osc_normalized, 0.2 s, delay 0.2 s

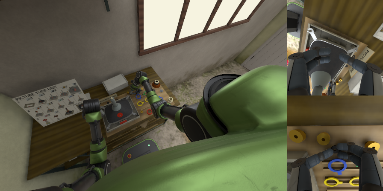R 608 -189 812, 0 0 -100, 10 -100 0, 8, tips 0 -13 129, 12 12 131, -12 12 131. L 480 146 952, 0 0 -100, 94 33 0, 19, tips 0 18 130, 12 -18 131, -12 -17 130. Base. Camera 95 -30 1640, 47 -23 -85, -43 -90 0

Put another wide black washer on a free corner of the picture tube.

[-0.029, 0.088, 0.170, 0.001, 0.000, 0.027, 1.00, 0.000, 0.000, 0.000, 0.000, 0.000, 0.000, 0.000, 0.000, 0.000, 0.000, 0.000, 0.000, 0.000, 0.000, 0.000, 0.70, 0.000, 0.000, 0.000, 0.000, 0.000, 0.000, 0.000, 0.000, 0.000, 0.000, 0.000, 0.000]
